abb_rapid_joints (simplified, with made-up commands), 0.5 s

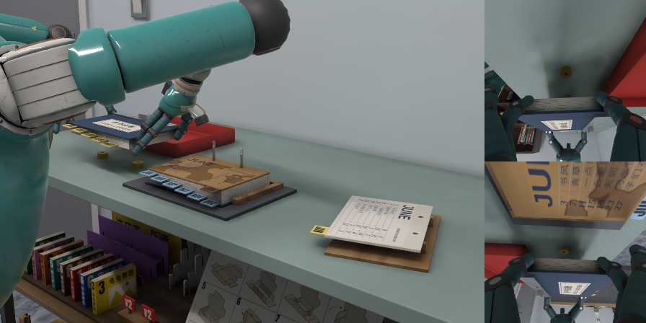R joints 119 55 -94 102 -63 46 55, 491 20 81, -1 52 -86, -99 -10 -5, 115, tips 0 -55 146, 12 96 135, -12 57 146. L joints 98 93 -80 103 -51 63 19, 482 265 85, 1 -54 -84, 100 -5 5, 115, tips 0 56 146, 12 -96 134, -12 -57 146. Torso joints 414. Base. Camera -365 -964 406, 72 63 -28, 66 -75 1
T_ROB_R: MoveAbsJ [119.3,55.0,-93.9,101.9,-63.2,46.2,55.2], v10, fine, tool0;
T_ROB_R: g_MoveTo 114.6;
T_ROB_R: Set_thumb [0.0,-55.1,145.7];
T_ROB_R: Set_index [11.5,95.7,134.5];
T_ROB_R: Set_middle [-11.5,57.3,146.4];
T_ROB_L: MoveAbsJ [97.6,93.0,-79.7,103.4,-50.7,62.8,18.8], v10, fine, tool0;
T_ROB_L: g_MoveTo 114.8;
T_ROB_L: Set_thumb [0.0,55.6,145.5];
T_ROB_L: Set_index [11.5,-95.7,134.1];
T_ROB_L: Set_middle [-11.5,-56.8,145.8];
Set_torso [414.0];
Set_base [0.0,0.0,0.0];

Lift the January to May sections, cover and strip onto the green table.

T_ROB_R: MoveAbsJ [115.4,46.9,-96.3,98.1,-67.9,39.4,57.7], v150, fine, tool0;
T_ROB_R: g_MoveTo 115.1;
T_ROB_R: Set_thumb [0.0,-56.2,145.6];
T_ROB_R: Set_index [11.5,95.4,134.6];
T_ROB_R: Set_middle [-11.5,55.8,146.9];
T_ROB_L: MoveAbsJ [92.5,92.2,-83.9,100.8,-48.8,57.5,9.5], v150, fine, tool0;
T_ROB_L: g_MoveTo 115.3;
T_ROB_L: Set_thumb [0.0,56.5,145.7];
T_ROB_L: Set_index [11.5,-95.8,134.0];
T_ROB_L: Set_middle [-11.5,-55.2,146.8];
Set_torso [415.4];
